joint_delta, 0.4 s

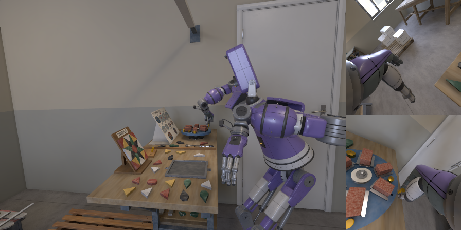R joints 65 127 -59 120 85 -91 143, 175 -575 130, 1 0 -100, -76 -65 -1, 3, tips 15 34 124, 16 59 126, 6 45 63, -10 43 55. L joints 133 91 -94 129 59 -95 83, 414 423 159, 0 0 -100, -64 -77 0, 96, tips 15 12 123, 21 -106 124, 4 -106 125, -13 -107 122. Torso joints 396. Base. Camera 699 1071 480, -13 -98 -15, -99 14 -5

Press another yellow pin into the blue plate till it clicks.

R483465476479474524518497t502518494i503481493m500500500r500500500 B500500500
